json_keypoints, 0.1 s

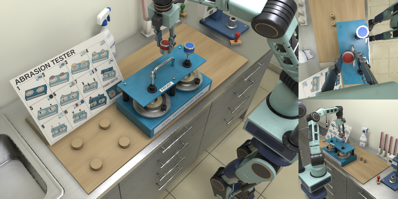R 491 220 299, 2 -16 -99, -99 -17 1, 43. Base. Camera -91 887 1002, 46 -46 -76, -70 -72 1
{"arm": {"points": [488.5, 239.9, 417.5, 521.6, 225.5, 298.8, 459.7, 215.1, 299.4]}, "base": [0.0, 0.0, 0.000]}

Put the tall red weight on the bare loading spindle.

{"arm": {"points": [467.9, 286.9, 434.5, 496.0, 272.3, 315.8, 443.7, 263.4, 316.4]}}
